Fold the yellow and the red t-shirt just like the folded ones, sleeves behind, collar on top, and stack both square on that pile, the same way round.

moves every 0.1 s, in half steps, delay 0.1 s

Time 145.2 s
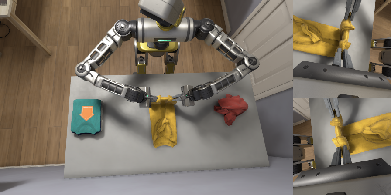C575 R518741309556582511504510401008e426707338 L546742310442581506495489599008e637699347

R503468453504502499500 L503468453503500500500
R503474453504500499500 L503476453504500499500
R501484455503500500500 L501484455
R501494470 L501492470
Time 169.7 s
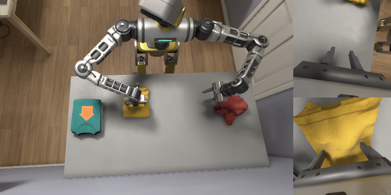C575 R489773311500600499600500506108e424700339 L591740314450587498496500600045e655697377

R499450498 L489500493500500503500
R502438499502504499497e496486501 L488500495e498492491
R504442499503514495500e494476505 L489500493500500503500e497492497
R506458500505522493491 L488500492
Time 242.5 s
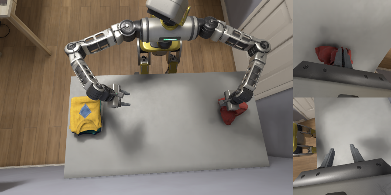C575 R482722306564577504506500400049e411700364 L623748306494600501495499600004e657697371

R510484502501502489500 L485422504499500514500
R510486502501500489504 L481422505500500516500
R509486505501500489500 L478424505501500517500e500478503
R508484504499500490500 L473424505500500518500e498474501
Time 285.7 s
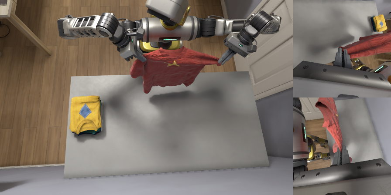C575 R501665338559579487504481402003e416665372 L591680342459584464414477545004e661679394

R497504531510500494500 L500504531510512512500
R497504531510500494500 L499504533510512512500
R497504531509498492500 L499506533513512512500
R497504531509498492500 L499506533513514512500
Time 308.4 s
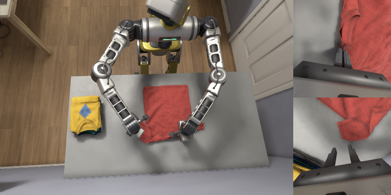C575 R488751267500600500580500440036e450684328 L557765260493599487491513599003e597697329

L507496481491496508500
L506500479491494508500
L506504479491494508500
L508506478491494508500
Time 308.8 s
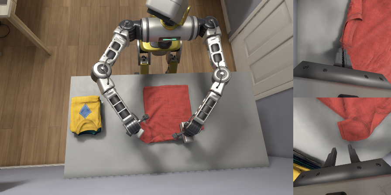C575 R488751267500600500580500440036e450684328 L558765256488597480486519597003e599697329

L508506478489494509500
L508508478489494509500
L506510476491494508500
L506512476492492509500
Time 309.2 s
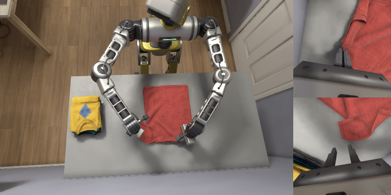C575 R488751267500600500580500440036e450684328 L560766251483595472481524595003e601699329

L506514476492492509500
L509518477491492508500
L507520481492492506500
L507520484494494505500
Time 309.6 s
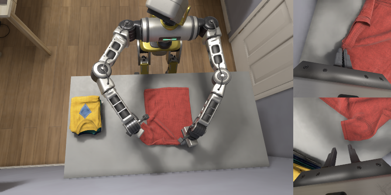C575 R488751267500600500580500440036e450684328 L561770247479592466474528592003e601703330

L504518486495496504500
L502514490495496504500
L500506494498498501500
hold
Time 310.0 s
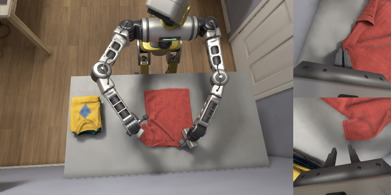C575 R488751267500600500580500440036e450684328 L562773244478590462470530590003e600706330

hold
hold
hold
L500500497497500500510
L499500493496500498514
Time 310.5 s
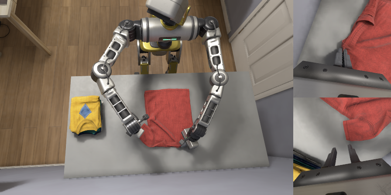C575 R488751267500600500580500440036e450684328 L562773244478590462470531591011e600706330

L501500492496502498500
L499500493496502498509
L499498493495500497500
L499498493495500497500
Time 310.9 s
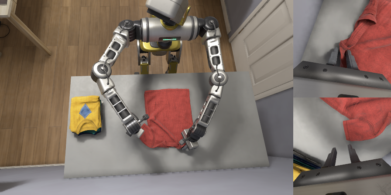C575 R488751267500600500580500440036e450684328 L562773242479589460472534590026e599706330

L499498490496502498500
L501500489496502498500
L500500484493500498500
L500500479490498498500
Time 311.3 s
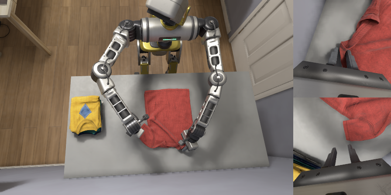C575 R488751267500600500580500440036e450684328 L562772240480588456473538588026e597707329

L499500477489500496500
L499498477489500496500
L499498477489500496500
L496500480488500495500
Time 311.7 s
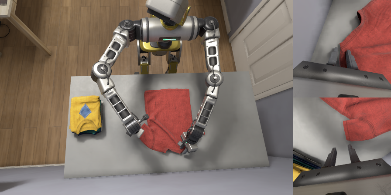C575 R488751267500600500580500440036e450684328 L562772235482584449474546585026e593708329

L497500484488500495500
L497498487487500497503
L497498490489500496500
L493498495493500495500
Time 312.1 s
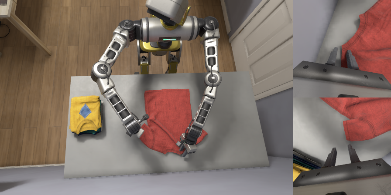C575 R488751267500600500580500440036e450684328 L561772232485580442475554581029e593708329

L492490499496502495500
L493480501499504496504
L494468502502504496500
L491460505503504495500
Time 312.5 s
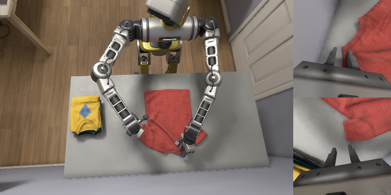C575 R488751267500600500580500440036e450684328 L560768232487580442479555581033e593705329

L491460508503504495500
L492464509502502496503
L494472508
L497480505502502499500
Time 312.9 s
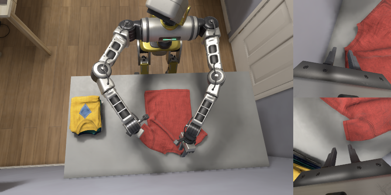C575 R488751267500600500580500440036e450684328 L558760234488581443482555582036e595700329

hold
L498496501
hold
L500500500
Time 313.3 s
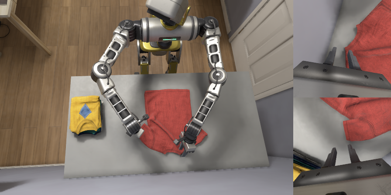C575 R488751267500600500580500440036e450684328 L558759234488582444483554582036e595699329

L501500502
L501498507502502499500
L499492514503506495500
R500500503 L498486525505512491500
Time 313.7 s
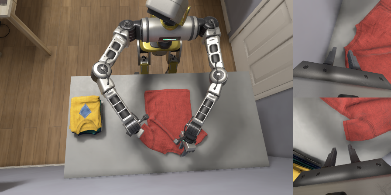C575 R488751267500600500580500440036e450684328 L558758236488583445485554583036e596697329

L498482535507516489500
R501500504500502500500 L499480545510520487500
R501500504 L497478549511522485500
R500500506 L497476552511524483500
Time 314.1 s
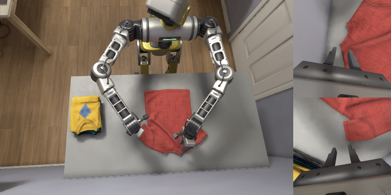C575 R488751268500600500579500439036e450684328 L557754245489587451502549587036e602691330

R500500506500502500500 L495478554511524483500
R501500504 L495480554513524484500
R501500504 L495482554511522485500e513466510
R501500504e497492505 L497482555511522485500
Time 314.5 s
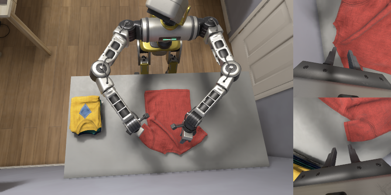C575 R488751269500600500579500438036e449683328 L556750256492591460523541588036e606684332

R500500506500502500500 L495486556511524483500
R502498506 L495488556511524483500
R502500506500502500500 L495490556513522484500
R501500504 L495492556511522485500
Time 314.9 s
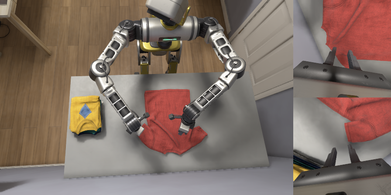C575 R488751270500600500578500437036e449682329 L555747268497595469542529586036e608678333

R500500506 L494496558511524485500
R500500506500502500500 L492498556511526488500
R501500507 L488500557510526494500
R502502506 L486502558510528497500
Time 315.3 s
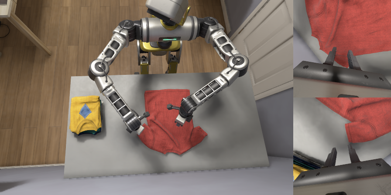C575 R488751271500600500577500436036e448682329 L554746280500597476560519578036e610675335

R502502506500502500500 L484502558510528497500
R502502506 L481500561510528497500
R502502506 L476500562510528497500e501488504
R504504507 L476500562510528497500
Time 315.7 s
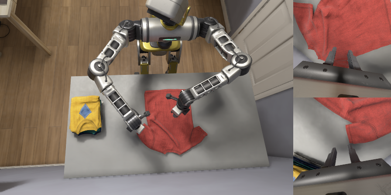C575 R489752273500600500577500436036e447682330 L550746293498599483575512565036e612674336

R504504507500502500500 L473502562510528497500
R502504506 L471500561510528497500
R502504506 L469500563510528497500
R504504507 L468500564510528497500
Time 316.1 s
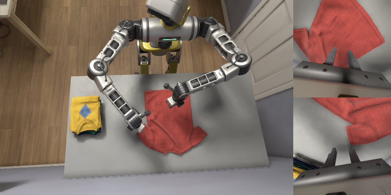C575 R489753274500600500576500435036e447681330 L544746306498600491587506548036e610673336

R505504509500502500500 L468502561510530497500
R504504507 L465502561510530497500
R504506507 L463500562510528497500e469496495
R504506507500502500500 L459504560509524498500e464494494
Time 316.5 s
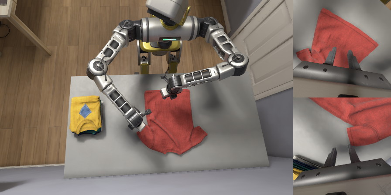C575 R490754276500600500575500434036e446682330 L536747320500600498596501529036e605672334

R506506508 L454508557504522499500
R506506508 L445516556500520500500
R508508509500502500500 L440522556500518500500
R506508508 L442524552500516500500
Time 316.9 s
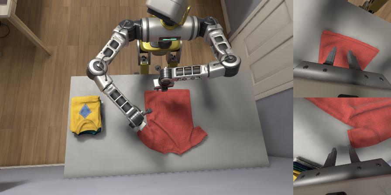C575 R492755278500600500574500433036e446682330 L525750332500600499599500514036e594673333

R505508506 L447524542501514502500
R507506505 L459520532501512502500
R505504503 L470514523500508500500
L485506513
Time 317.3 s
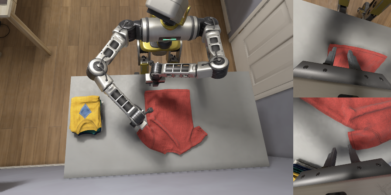C575 R493756279500600500574500433036e446682330 L516754339500600500600500505036e584675332

hold
hold
hold
L500500500
B504500500
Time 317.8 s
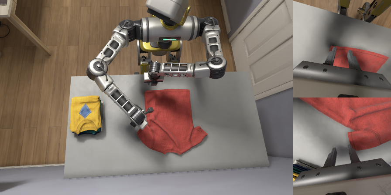C575 R493756279500600500574500433036e446682330 L515754340500600500600500505036e583675332

B516500500
B528500500
B531500500
B521500500
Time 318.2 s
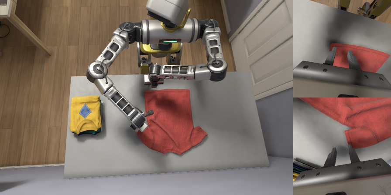C575 R494756271500600500574500433036e447682321 L516754332500600500600500505036e584675323

hold
R500496506
hold
hold
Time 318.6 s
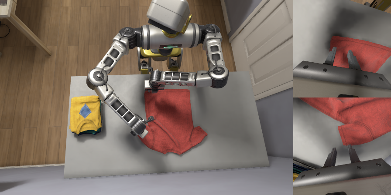C575 R494756268500600500574500433036e447682319 L516754329500600500600500505036e584675321

hold
hold
R506504498 L496506501
R513510494500498500500 L488514502
R520518493 L481524503
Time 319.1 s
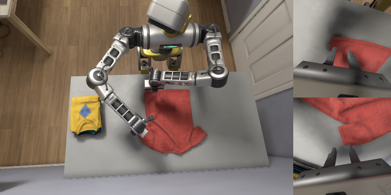C575 R494757267500600500574500433036e448682318 L515755329500600500600500505036e582676321

R524524491500498500500 L479532502
R525532492500496500500 L479542502
R522538495 L481548503
R514542498 L486546502
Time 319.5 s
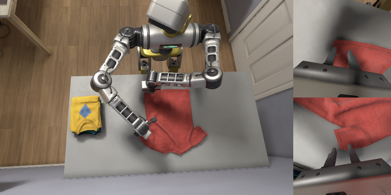C575 R499763266500600500576500435036e453686315 L511762329500600500600500505036e577682320

R509540498 L492542499
R503532500 L496532498
R502524499 L498522501
L498512501
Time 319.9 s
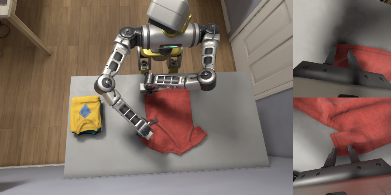C575 R501770265500600500576500435036e455690314 L509770329500600500600500505036e574686320

R500504500
hold
hold
R500508500 L502506499
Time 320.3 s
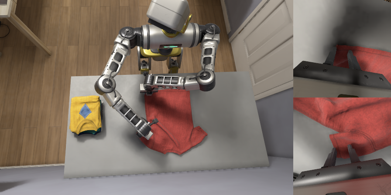C575 R501771265500600500576500435036e455690314 L509771330500600500600500505036e574686320

R502516499 L505514496
R502520499502498499500 L505520496501502502500
R502518499 L503518497
L502512499500500500500
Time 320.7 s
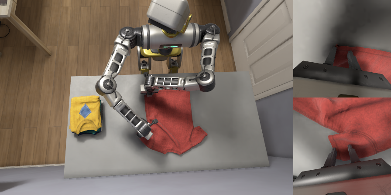C575 R501775265500600501576500436036e455693314 L510775329499600500600501504036e575688320

R500504500 L502504499
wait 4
R500504500 L500502500
hold
R500506500 L500504500
L500504500
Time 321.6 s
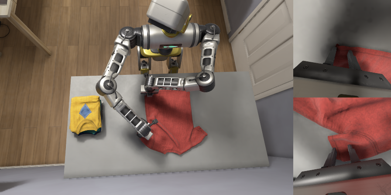C575 R501775265500600500576500435036e455693314 L510776329500600500600500504036e574689320

hold
R500508500 L500504500
R502508499 L503504500
R503508497500500500493 L506504500500500500493
R505508496 L507504499
R505508496500500500494 L507506499500500500490
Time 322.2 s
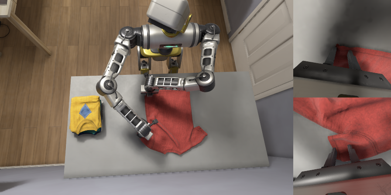C575 R502776265500600500576500435029e456693313 L511776329500600500600500504029e575689320

R505508496 L507506499500500500494
R505508496500500500494 L507506499500500500490
R507508496 L508506501
R507508496500500500494 L508506501502500499496
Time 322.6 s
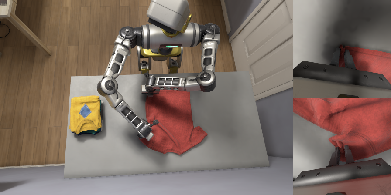C575 R502776264500600500576500435017e457694313 L512776329499600500600501504016e576688319

L508506501
R505508496500500500496 L507506499500500500496
R506508495 L508506501
R506508495 L507506499
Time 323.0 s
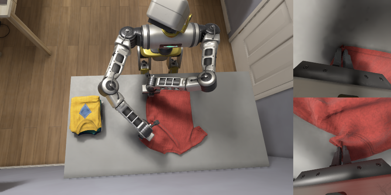C575 R503776263500600500576500435006e459694313 L513776329500600500600500504007e577688319

L506506500502500499495
hold
hold
hold
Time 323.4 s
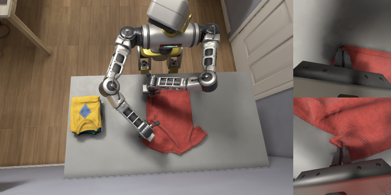C575 R504776263500600500576500435006e459694313 L514776329500600500600500504004e577688319

R503506500
hold
L503506500
R502508499
hold
hold
hold
L503508500
hold
hold
L503506500
hold
hold
hold
hold
L502508499
hold
hold
L503506500
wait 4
L502508499
hold
hold
L503506500
hold
hold
hold
L502508499
hold
hold
hold
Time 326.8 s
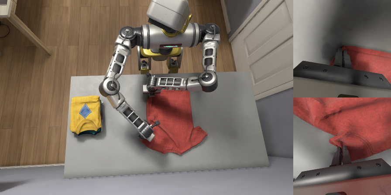C575 R504776263500600500576500435006e459694313 L514776329500600500600500504004e577688319

L502506499
hold
hold
L503508500
hold
hold
L502506499
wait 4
L503508500
hold
hold
hold
L502506499
hold
hold
hold
R500504500500496500500
R500500500500494500500 L500504500500500503500
R500494497500492500500 L501500502
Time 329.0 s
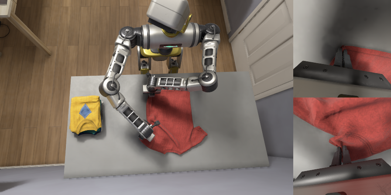C575 R504775263500600500577500436006e459694313 L514776329500600500600500504004e578688319

R499488496499488498500 L501496502500500503500
R498482494497484500500 L500492500501500504500
R496480495497484503495 L500490500500500506500
R499480496497484503500 L500488500500500506500
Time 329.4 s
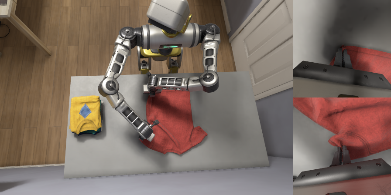C575 R504773262500600498583499444005e458692313 L514774329497600500600503504004e580687319

R499480496498482501500 L500488500
R499480496498482501500 L502490499501500504500
R499482496498482501500 L503492500500500506500
R499482498498482501500 L503492500500500506500
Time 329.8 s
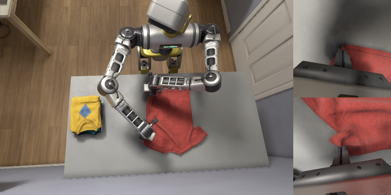C575 R503768261499600497589500455003e457690313 L514772329494600500600506504004e583686319

R500482500497484503500 L500492500500500506500
R502482499495484504500 L500492500500500506500
R504482499497484505500 L503492500499500508500
R509482498496484508500 L503490500499500508500
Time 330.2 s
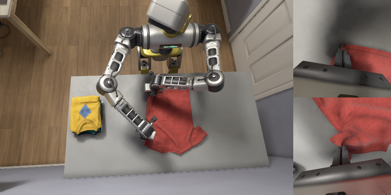C575 R503764261497600494594501466003e457688314 L515770329489599499599511504004e586685319

R513482500495484507500 L503490500499500508500
R514482501495484507500 L504492502501500507500
R516480500495484507500 L506492500501500507500
R520480499496484508500 L504492499499500508500
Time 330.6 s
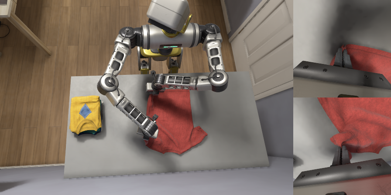C575 R506760261493599490597505477003e460685313 L515768329484599499599516504004e590684319

R523482499495484507500 L506494500499500508500
R523484499495484507500 L507494502499500508500
R524484501497484505500 L507494499499500508500
R524486501496486508500 L507494499501500507500
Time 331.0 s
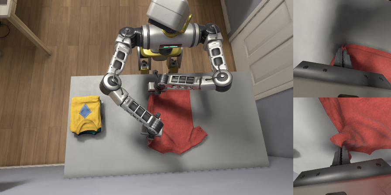C575 R511757261489598486599510488003e464683313 L517767329478597499597523504004e595684319

R524488501496486508500 L506494500501500507500
R524490501495484507500 L506496500499500508500
R523492499497484505500 L507498499499500508500
R514496498498490504500 L506498500
